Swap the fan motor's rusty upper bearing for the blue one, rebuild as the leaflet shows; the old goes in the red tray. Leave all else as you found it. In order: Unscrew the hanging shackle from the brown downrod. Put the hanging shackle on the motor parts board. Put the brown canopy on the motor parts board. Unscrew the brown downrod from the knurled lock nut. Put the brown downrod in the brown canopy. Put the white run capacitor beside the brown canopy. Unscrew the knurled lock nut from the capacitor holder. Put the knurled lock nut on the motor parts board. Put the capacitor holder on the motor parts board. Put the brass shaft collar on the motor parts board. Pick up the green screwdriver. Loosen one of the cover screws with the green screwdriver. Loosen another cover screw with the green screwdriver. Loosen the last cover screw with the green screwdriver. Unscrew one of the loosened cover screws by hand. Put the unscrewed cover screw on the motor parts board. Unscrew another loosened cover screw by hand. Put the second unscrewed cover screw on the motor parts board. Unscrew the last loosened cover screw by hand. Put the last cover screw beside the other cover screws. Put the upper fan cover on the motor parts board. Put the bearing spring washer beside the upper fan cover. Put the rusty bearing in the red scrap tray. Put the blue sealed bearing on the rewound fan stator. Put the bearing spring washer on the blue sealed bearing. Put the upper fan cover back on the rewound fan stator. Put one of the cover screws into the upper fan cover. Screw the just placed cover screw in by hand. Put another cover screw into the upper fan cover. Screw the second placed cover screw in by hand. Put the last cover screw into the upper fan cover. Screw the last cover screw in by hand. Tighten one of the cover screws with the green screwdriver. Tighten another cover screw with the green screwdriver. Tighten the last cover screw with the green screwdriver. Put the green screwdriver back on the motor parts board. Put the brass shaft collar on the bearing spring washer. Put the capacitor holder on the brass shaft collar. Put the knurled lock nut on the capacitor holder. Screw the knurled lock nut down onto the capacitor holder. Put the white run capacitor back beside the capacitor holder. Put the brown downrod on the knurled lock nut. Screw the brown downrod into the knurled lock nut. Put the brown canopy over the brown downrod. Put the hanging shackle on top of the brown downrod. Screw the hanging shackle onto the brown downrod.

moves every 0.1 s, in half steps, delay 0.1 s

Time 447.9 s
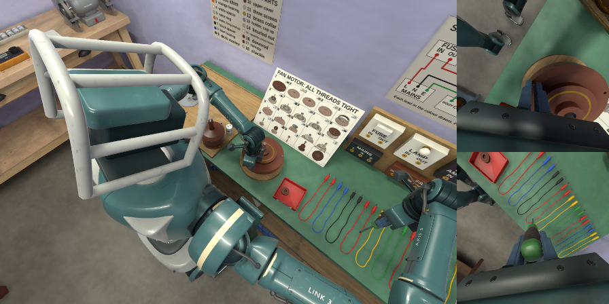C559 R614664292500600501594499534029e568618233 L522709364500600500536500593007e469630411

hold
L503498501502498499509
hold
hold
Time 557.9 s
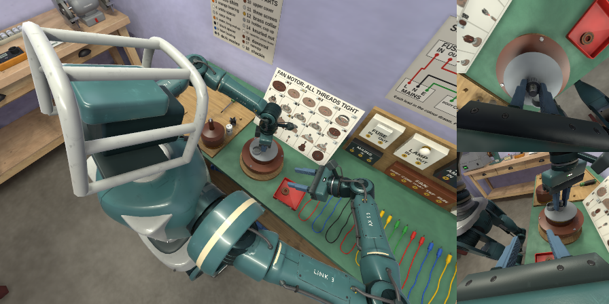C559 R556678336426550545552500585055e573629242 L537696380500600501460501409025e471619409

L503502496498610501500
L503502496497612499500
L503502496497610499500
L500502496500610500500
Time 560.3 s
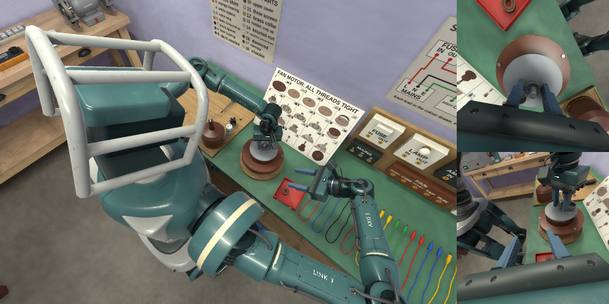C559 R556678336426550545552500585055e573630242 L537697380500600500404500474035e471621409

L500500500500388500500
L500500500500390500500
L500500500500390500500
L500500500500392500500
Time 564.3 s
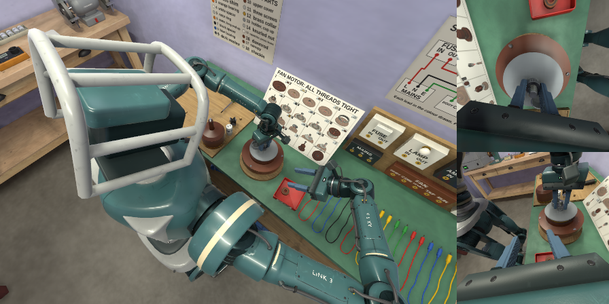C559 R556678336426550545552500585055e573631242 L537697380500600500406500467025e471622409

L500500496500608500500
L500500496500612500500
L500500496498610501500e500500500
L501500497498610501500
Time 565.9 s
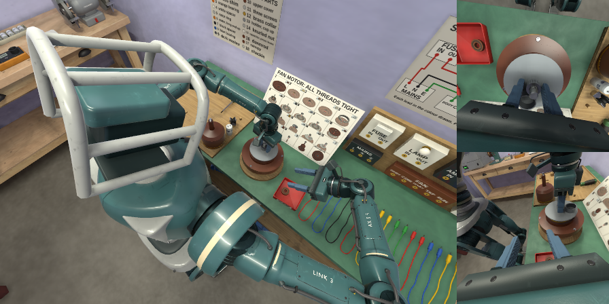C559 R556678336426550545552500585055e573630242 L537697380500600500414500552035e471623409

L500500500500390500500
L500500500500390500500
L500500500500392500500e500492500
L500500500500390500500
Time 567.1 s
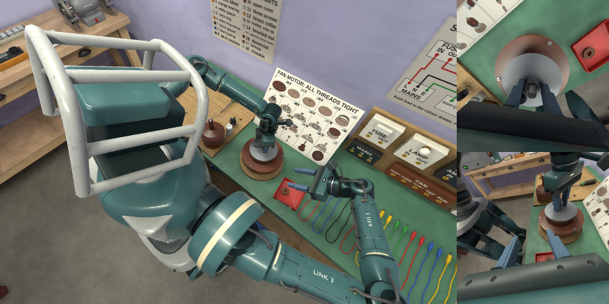C559 R556678336426550545552500585055e573630242 L537697380500600500522500403035e472619409

L500500500500390500500
L500500500500390500500e501488497
L500500500500390500500
L500500500500392500500
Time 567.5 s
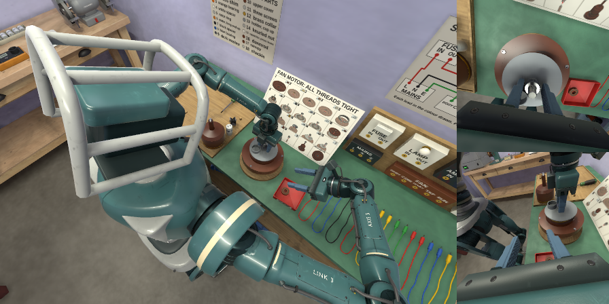C559 R556678335426550545552500585055e573630242 L537697380500600500591500458035e472617408

L500500500500390500500
L500500500500390500500
L500500500500390500500
L499500498500390500500e505484493
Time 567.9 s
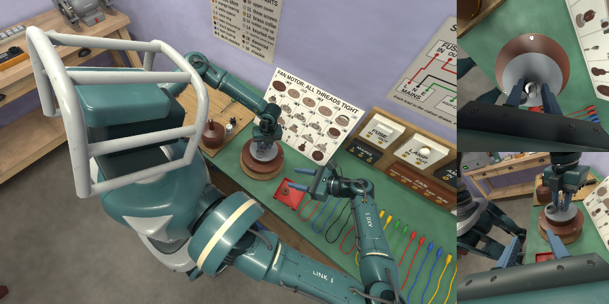C559 R556678336426550545552500585055e573630242 L537697380500600500596499528035e473615407

L500500500498398501500
L500500500498436501500
L500500500500476500500
L500500500
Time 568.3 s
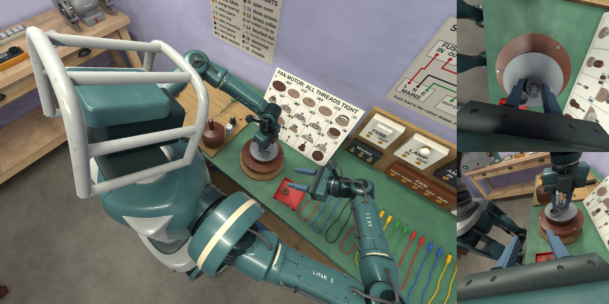C559 R556678336426550545552500585055e573630242 L537697380500600500571500570035e473613406

hold
L500500500500508500484
L500500500500546500500
L500500500500586500500
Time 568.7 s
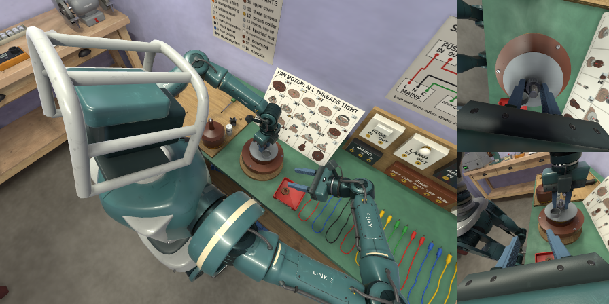C559 R556678336426550545552500585055e573630242 L537697380500600500581500559026e473614407

L500500500500604500500
L500500500500610500500
L500500500500610500500
L500500500500610500490
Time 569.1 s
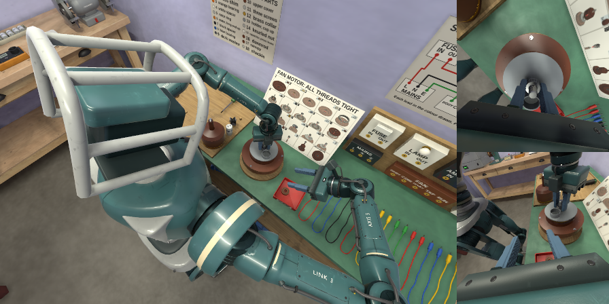C559 R556678336426550545552500585055e573630242 L537697380499600500599501484026e472617408

L500500500499610498500
L502500499499610498500
L502500499499610498500
L502500499499610498500
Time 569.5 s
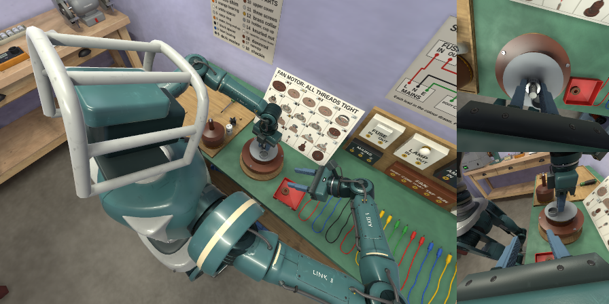C559 R556678336426550545552500585055e573630242 L537697380499600500557501418025e472619408

L502500499499610498500e498500501
L502500499499610498500
L502500499499610498500
L502500499497612499500
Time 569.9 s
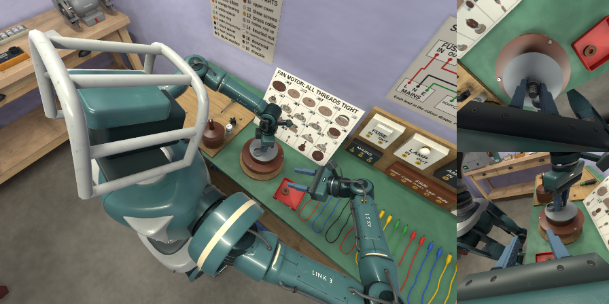C559 R556678336426550545552500585055e573631242 L537697380500600501479501402025e472620409

L501500497497610499500
L501500497497608499500
L501500497498608501500
L501500497498610501500
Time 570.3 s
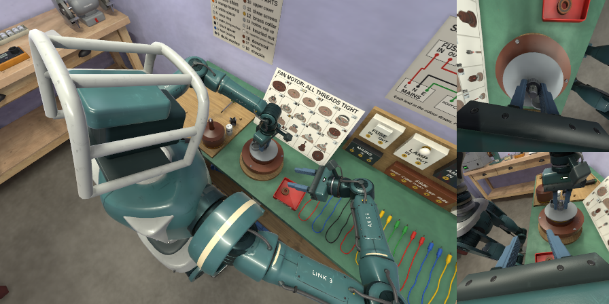C559 R556678336426550545552500585055e573631242 L537697380500600501414500448025e471622409

L501500497498610501500
L500500496498610501500e500500500
L500500496498608501500
L500500496500610500500
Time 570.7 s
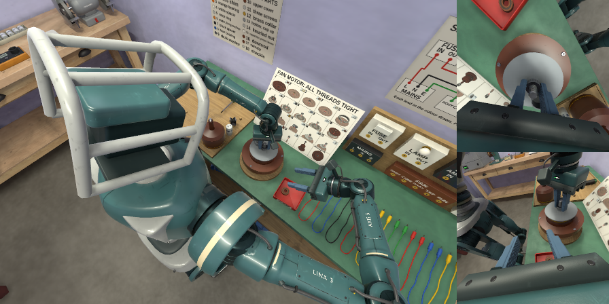C559 R556677336426550545552500585055e573630242 L537697380500600500404500527025e471622409

L498500496498610501500
L499500498498610501500
L499500498498610501500
L499500498500610500500
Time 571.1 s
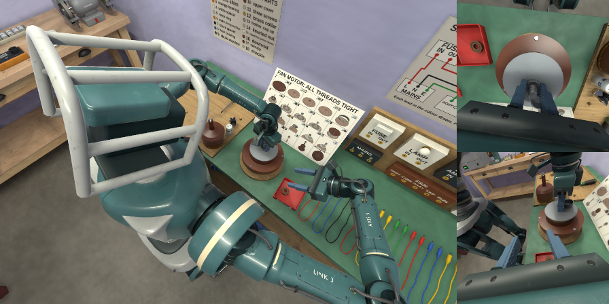C559 R556678336426550545552500585055e573630242 L537698380500600500462500593025e471623410

L499500498500610500500
L499500498500596500515
L499500498498518501510
L500500500500438500500
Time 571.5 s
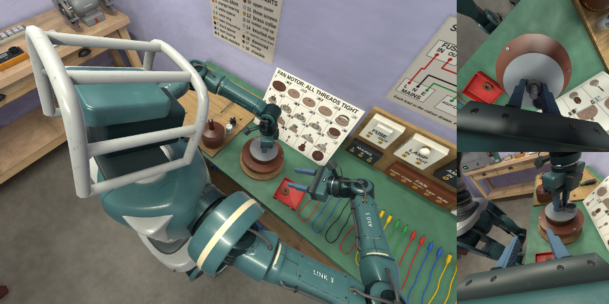C559 R556678335426550545552500585055e573630242 L537698379500600500506500600037e470624410

L502500504501398502500e504490498
L500500500500390500500
L500500500500390500500
L498500501500390500500
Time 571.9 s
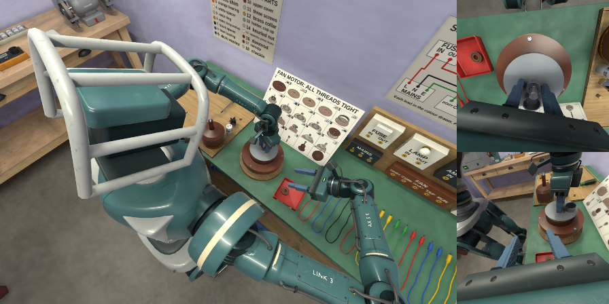C559 R556677335426550545552500585055e573630242 L537698380500600500427500568035e471623409

L500500500500390500500
L500500500500392500500
L500500500500390500500
L500500500500392500500
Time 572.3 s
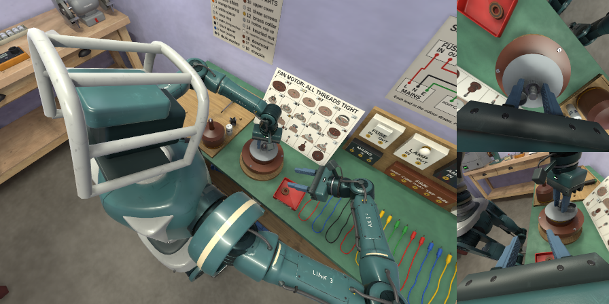C559 R556678335426550545552500585055e573630242 L537698380500600500400500503035e471623409

L500500500500392500500e500492500
L500500500500388500500
L500500500500390500500
L500502500500390500500
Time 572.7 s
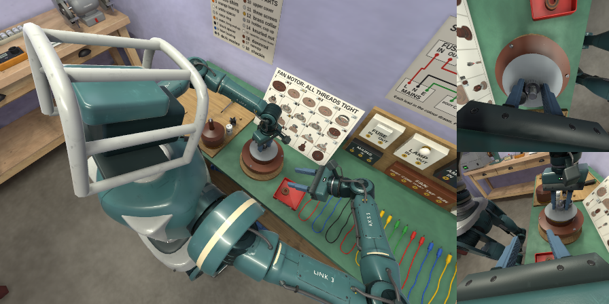C559 R556678336426550545552500585055e573629242 L537698380500600500436500423035e471621409

Re502500499 L500498500500390500500e502488499
L500498500500390500500
L500498500500390500500
L500500500500390500500
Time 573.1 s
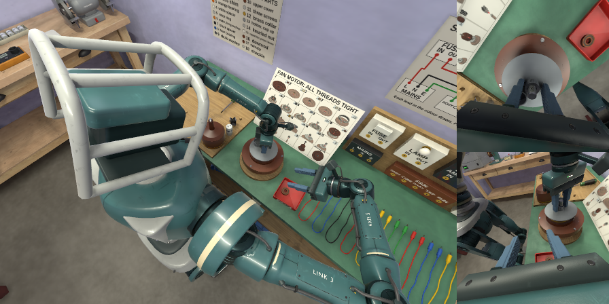C559 R556677336426550545552500585055e573629242 L537697380500600500502500400035e472620409

L500502500500390500500
L500500500500392500500
L500500500500390500500
L500500500500390500500
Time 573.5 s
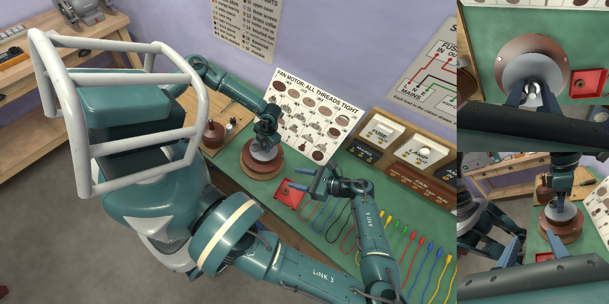C559 R556678336426550545552500585055e573629242 L537698380500600500581500441035e472618408

L500500500500390500500
L500500500500390500500
L500500500500390500500e507482492
L500500500500392500500
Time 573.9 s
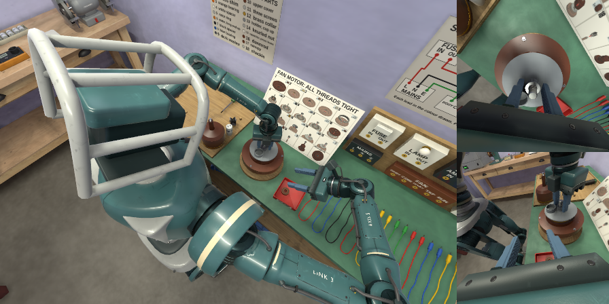C559 R556678336426550545552500585055e573629242 L537698380500600500600500508035e472616407

L500500500500392500500
R499500503500500500485 L498500501498406501483
R499508516502498504500 L500500500500482500500
R498518535506494511500 L500500500500564500500
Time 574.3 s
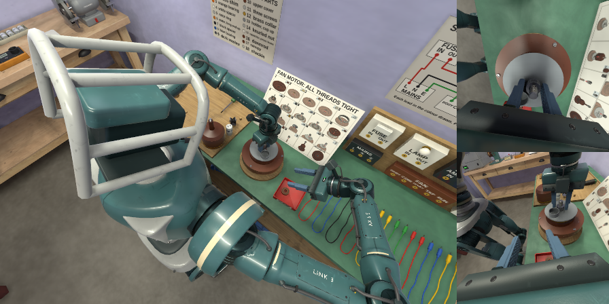C559 R556678337425549545552500586043e574630244 L537697380501600500581500558026e473614407

R497530563510490519500e520542571 L500500500500606500500
R495540584515488524500 L500500500500614500500
R493546594515486528500 L502500499500614500500
R497546592514486527500 L502500499500610500490
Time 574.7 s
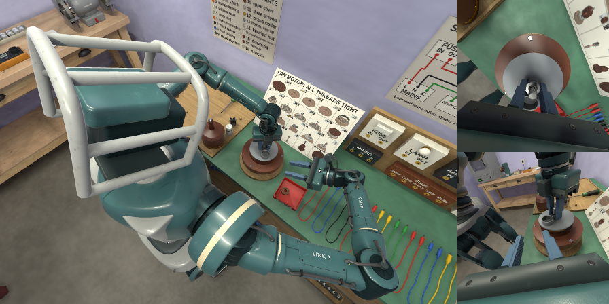C559 R555687355413528541542500591040e577642265 L537698380500600500596500472025e472617408

R498542585511488526500 L500500500500600500500
R497538579510488524500 L500500500500594500500
R497532567509490520500 L500500500500592500500
R499524553506494515500 L500500500499600498500
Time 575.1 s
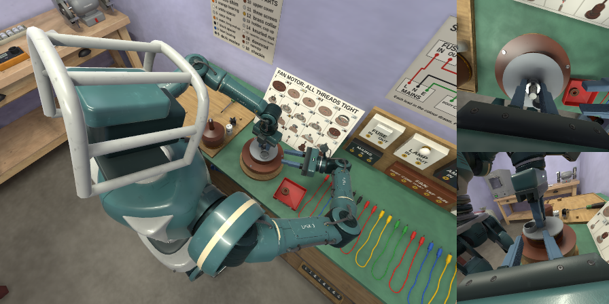C559 R554694370407512535535500594040e571655292 L537698380499600500561501421025e472619408

R499516532503496510500 L500500500499608498500
R499506516 L502500499500612500500
L502500499500612500500
L501500497499614498500
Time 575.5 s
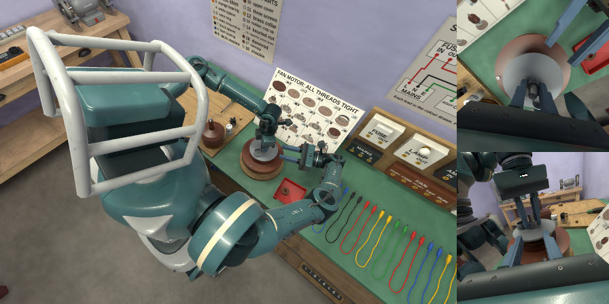C559 R554696374406507533533500594040e566658302 L537698380500600501475500403025e472621409

L501500497499612498500
L501500497498614501500
L501500497498614501500e500502500
L499500498497614499500
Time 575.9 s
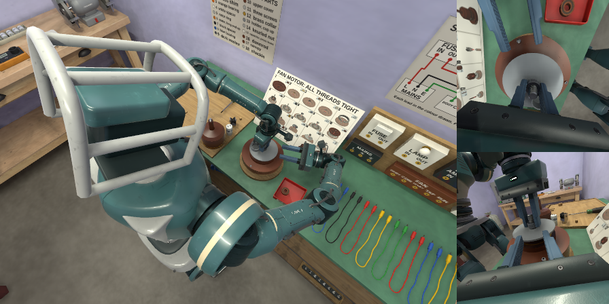C559 R554696374406507533533500594040e566658302 L537698380499600501417500445025e471622409

L499500498497592499500
L501500497500546500500
L501500497500514500500
hold
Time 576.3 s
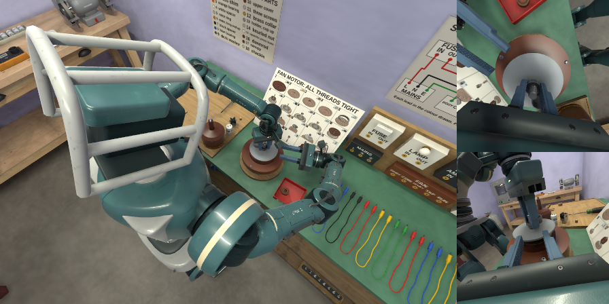C559 R554696374406507533533500594040e566658302 L537698380500600501401500484025e471622409

hold
L499500498500500500514
L499500498498500501511
hold
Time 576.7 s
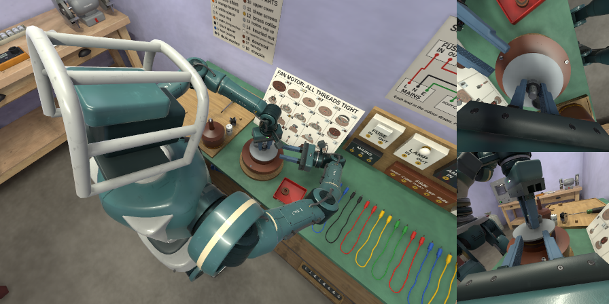C559 R554696374406507533533500594040e566658302 L537698380500600500401500485035e471622409

L501500502500498500500
L501498502
L501494502
R494500501 L500486500
